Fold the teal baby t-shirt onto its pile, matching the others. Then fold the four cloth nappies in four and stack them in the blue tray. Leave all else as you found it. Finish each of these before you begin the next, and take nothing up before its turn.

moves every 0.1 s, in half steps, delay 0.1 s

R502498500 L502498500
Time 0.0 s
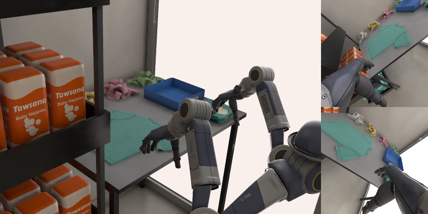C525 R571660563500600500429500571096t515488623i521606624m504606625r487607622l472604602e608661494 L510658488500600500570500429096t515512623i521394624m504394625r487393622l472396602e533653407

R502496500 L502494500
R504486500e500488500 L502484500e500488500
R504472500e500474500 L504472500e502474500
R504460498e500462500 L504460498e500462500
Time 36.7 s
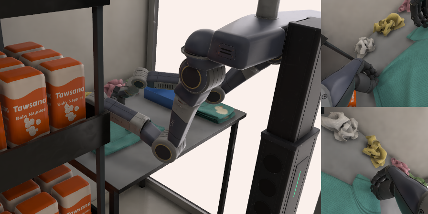C525 R462685613496600504429495571000t516545621i521558625m504556623r488555622l472557610e561640584 L431686559496600504571506429000t517456621i521442625m504444624r488445622l472443609e515657503

Ri500490497r500499500 Lr500501500l500501500
Rm500498500l501499500
Rr500499500 Lr500501500l500501500
R502502498t501511496
R502500498i499490496m500498499r500499500l500499500 L502500500t501489496
R504488496502500500500 L504492498
R507474493502498502500i499489496m500498499r500499500l500499500 L504484496502500502500
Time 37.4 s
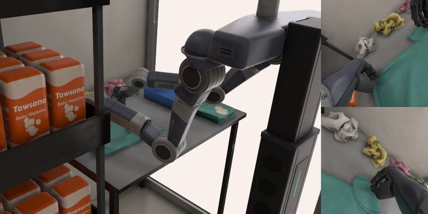C525 R462685613496600504429495571000t516545621i521558625m504555624r488553622l473555610e561640584 L431685559496600504571505429000t516455621i521442625m504445624r488447622l472445609e515657503

R507464493502496502500 L507480495504500504500i499510497m501504499r500501500l500501500
R509462493502496502500 L507478495504500504500
R509464493502498502500t501511495 L507478495504500504500t501489495i500511496
R509468493502498502500i500488496 L506480497504500502500t501488495i500511496m500504498r500501500l500501500
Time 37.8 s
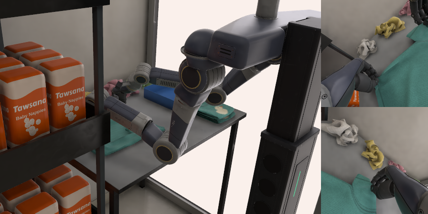C525 R463678611494600505428492569000t516546621i521558625m504553623r488552622l473554610e563641584 L432681559494600506570509429000t516456622i520442625m505445625r488448622l472446609e516657502

R504480496 L504488498
R502492498 L502494498
Rm501499500r500499500l500499500
hold
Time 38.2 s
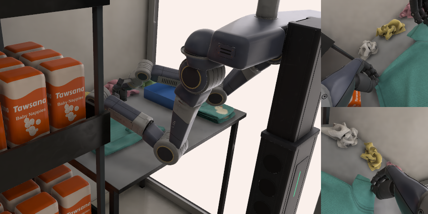C525 R464675611494600506427491568000t516546621i522558625m504553623r488552622l473554610e564642584 L432679558493599507570510430000t517456622i521442625m504445624r488448622l472447609e517658501

R502498500
Rm500499500
hold
R502496500
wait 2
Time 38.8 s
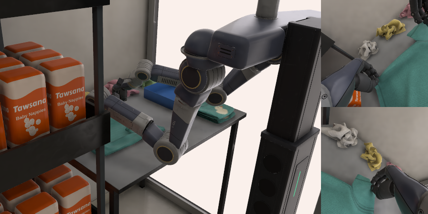C525 R463674611494600506427491568000t516546621i522558625m504553624r488551622l473553610e564641584 L432679558493599507570510430000t517456622i521442625m504445624r488449622l472447609e517658501

hold
R511484491502498502500 L506494497502500504500
R520472482504496504500 L509490493505500507500
R524470478504496504500 L511488493506500505500
R524472476504496504500 L511490491506500505500
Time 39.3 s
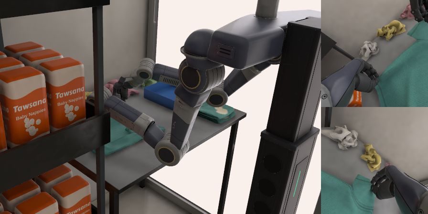C525 R465671609492599507427489567000t516546621i522558625m504553624r488551622l473553610e566643584 L433678558491599509570513430000t517456622i521442625m504445624r488449622l472447609e518658500

R524476476506496505500 L511492491505500507500
R527480474506496505500 L511496491505500507500
R527482472504496504500 L511496493506500505500
R529484473504496504500 L511496491507500507500
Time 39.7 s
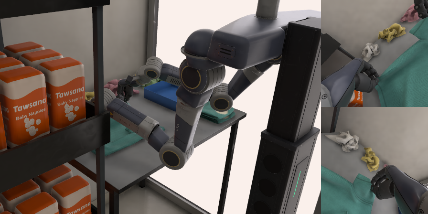C525 R470666604488599510425484564000t516546621i522558625m504553624r488551622l473553610e571647582 L434677556487598513569519430000t517455622i521442625m504445624r488449622l472447609e522659497

R531488473506494505500 L513498491507500507500
R529490473505494507500 L513500489505500507500
R529496473505496507500 L513500489505500507500
R529500471505496507500 L511498491507500507500
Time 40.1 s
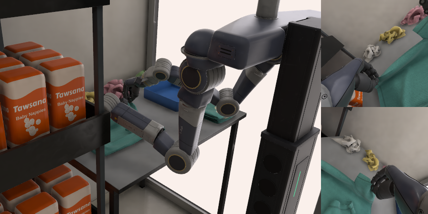C525 R476663598483598513424479561000t516546621i522558625m504553624r488551622l473553610e577651579 L436677554482597518568525432000t517455622i521442625m504445624r488449622l472447609e527660493

R529506471505496507500 L511498491508500505500
R529510471503496506500 L511500491506500505500
R529512471503496506500 L511502491505500507500
R529514473505496507500 L511502491507500507500
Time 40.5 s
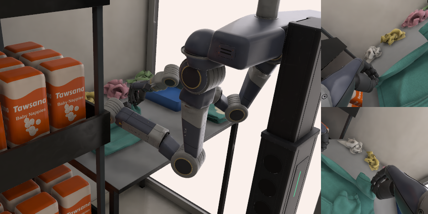C525 R482665592478596516423473558000t515546621i522558625m504553624r488551622l473553610e585656575 L438677553478595522567531433000t517455622i521442625m504445624r488449622l472447609e531661489

R529516475505496507500 L509502491507500507500
R526518476505496507500 L509504491505500507500
R524520478505496507500 L511508491505500507500
R522524478503496506500 L511508493505500507500
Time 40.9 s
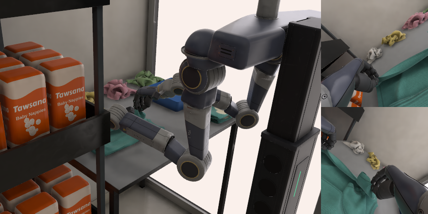C525 R488668587473594519423467554000t515546621i522558625m504553624r488551622l473553610e595659570 L440678551473593527565538434000t517455622i521442625m504445624r488449622l472447609e536661485

R522526478503496506500 L511508493506500505500
R522528480505496507500 L511510493508500505500
R520532482505496507500 L509510491507500507500
R518532484505496507500 L509510491505500507500
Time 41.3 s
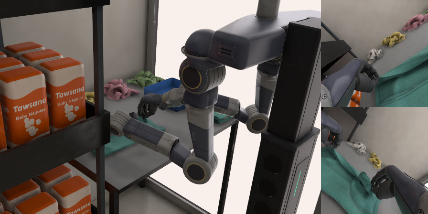C525 R492674582467592521423461551000t515546621i522558625m504553624r488551622l473553610e604661565 L442680550469590531564544436000t517455622i521442625m504445624r488449622l472447609e540661481

R511520491
R504506496
hold
L500500500
